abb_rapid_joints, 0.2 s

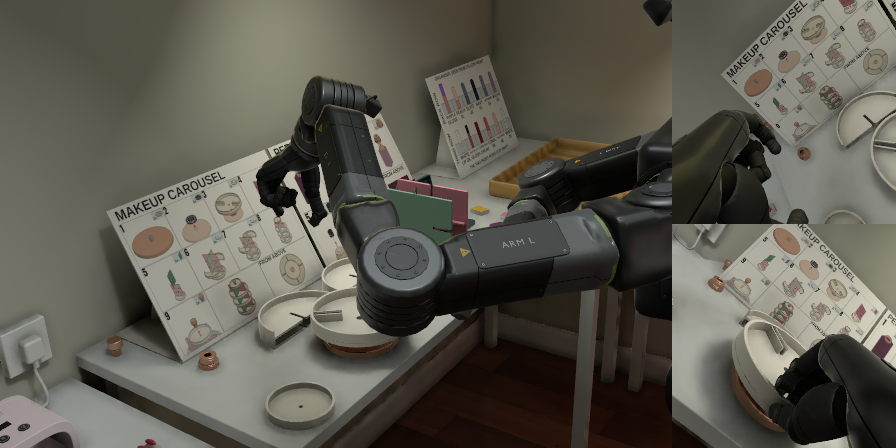R joints 69 3 -100 99 1 -93 96, 472 102 838, 44 -1 -90, 89 9 44, 0, tips 15 39 124, 21 54 125, 3 51 125, -12 54 122, -28 50 109. L joints 86 48 -56 96 66 -88 33, 560 253 1080, 0 0 -100, -99 14 0, 39, tips 15 -9 115, 15 -84 117, 6 -43 74, -10 -40 66, -21 -39 60. Torso joints 271. Base. Camera -147 1146 1524, 54 -76 -37, -83 -56 -6
T_ROB_R: MoveAbsJ [68.9,3.1,-99.8,99.2,1.3,-93.0,95.6], vmax, fine, tool0;
T_ROB_R: g_MoveTo 0.0;
T_ROB_R: Set_thumb [15.1,39.4,123.7];
T_ROB_R: Set_index [21.0,53.9,125.1];
T_ROB_R: Set_middle [3.1,51.1,124.8];
T_ROB_R: Set_ring [-12.3,53.6,121.9];
T_ROB_R: Set_little [-27.7,49.9,109.0];
T_ROB_L: MoveAbsJ [86.3,48.5,-56.3,96.3,66.2,-87.9,32.6], vmax, fine, tool0;
T_ROB_L: g_MoveTo 39.4;
T_ROB_L: Set_thumb [15.1,-9.4,115.5];
T_ROB_L: Set_index [14.7,-84.3,116.7];
T_ROB_L: Set_middle [6.2,-43.2,74.3];
T_ROB_L: Set_ring [-9.9,-40.2,65.6];
T_ROB_L: Set_little [-21.5,-38.9,59.5];
Set_torso [270.7];
Set_base [0.0,0.0,0.0];

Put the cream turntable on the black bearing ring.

T_ROB_R: MoveAbsJ [68.4,3.1,-99.8,98.8,1.0,-92.4,95.9], vmax, fine, tool0;
T_ROB_R: Set_thumb [13.1,68.6,109.7];
T_ROB_R: Set_index [19.0,31.1,113.1];
T_ROB_R: Set_middle [4.7,41.6,119.2];
T_ROB_R: Set_ring [-11.6,48.1,119.8];
T_ROB_R: Set_little [-27.7,50.0,109.0];
T_ROB_L: g_MoveTo 39.2;
T_ROB_L: Set_thumb [15.0,-9.3,115.5];
T_ROB_L: Set_index [14.8,-84.5,116.2];
T_ROB_L: Set_middle [6.3,-43.3,73.6];
T_ROB_L: Set_ring [-9.9,-40.2,65.2];
T_ROB_L: Set_little [-21.3,-38.9,59.5];
